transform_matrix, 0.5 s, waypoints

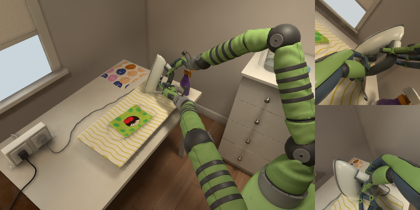R 772 -440 251, 64 37 -67, 42 -90 -10, 27, tips 15 22 147, 23 64 145, 7 63 145. L 747 -449 154, 39 -87 -30, -91 -42 1, 0, tips 35 -91 108, 27 -116 145, 6 -30 68. Camera 225 456 1012, 41 -59 -70, -82 -57 1
right matrix: 0.643 0.422 0.638 0.772 0.221 -0.901 0.373 -0.440 0.733 -0.099 -0.673 0.251; gripper: 0.027; thumb: 0.015 0.022 0.147; index: 0.023 0.064 0.145; middle: 0.007 0.063 0.145
left matrix: 0.129 -0.910 0.395 0.747 -0.267 -0.415 -0.870 -0.449 0.955 0.007 -0.296 0.154; gripper: 0.000; thumb: 0.035 -0.091 0.108; index: 0.027 -0.116 0.145; middle: 0.006 -0.030 0.068

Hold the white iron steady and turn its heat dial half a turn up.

right matrix: 0.643 0.427 0.636 0.773 0.223 -0.899 0.378 -0.439 0.732 -0.101 -0.673 0.246; gripper: 0.011; thumb: 0.013 0.042 0.146; index: 0.021 0.046 0.138; middle: 0.006 0.053 0.141
left matrix: 0.124 -0.909 0.397 0.744 -0.266 -0.416 -0.870 -0.445 0.956 0.002 -0.294 0.169; thumb: 0.036 -0.091 0.108; index: 0.031 -0.121 0.142
